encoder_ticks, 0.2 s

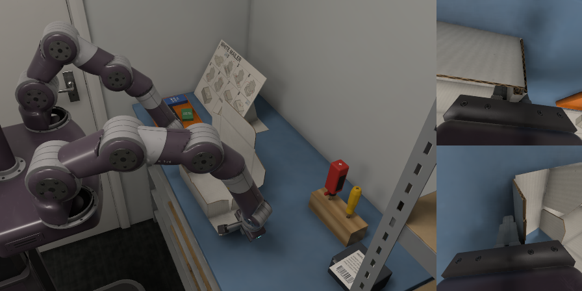R joints 18 69 20 67 52 35 -67, 525 -232 22, 15 42 -89, -9 91 41, 0. L joints -12 36 81 38 -64 6 76, 514 115 21, 41 1 -91, -2 100 0, 14. Torso joints 863. Base. Camera 105 -848 956, 36 69 -63, 89 -45 1
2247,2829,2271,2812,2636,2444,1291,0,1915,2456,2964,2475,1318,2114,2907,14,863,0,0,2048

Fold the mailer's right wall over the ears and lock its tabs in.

2241,2807,2273,2829,2634,2444,1299,0,1915,2468,3000,2416,1305,2115,2919,9,863,0,0,2048
